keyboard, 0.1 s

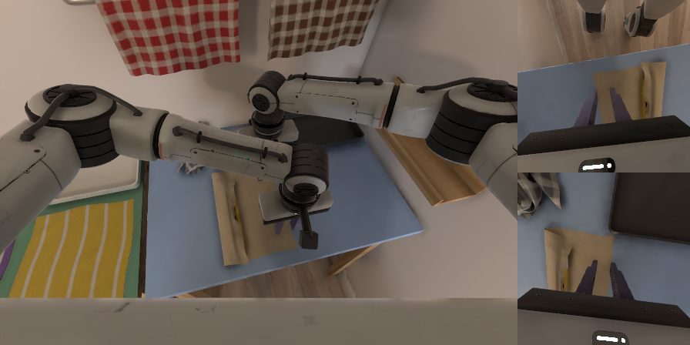R 22 527 352, 1 100 -4, 97 0 23, 30. L 65 528 201, -2 100 5, -97 -1 -22, 30. Base. Head 0 56. Camera 574, 0 83 56, 100 0 0

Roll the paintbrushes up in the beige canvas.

R> f3 L> f3 w1
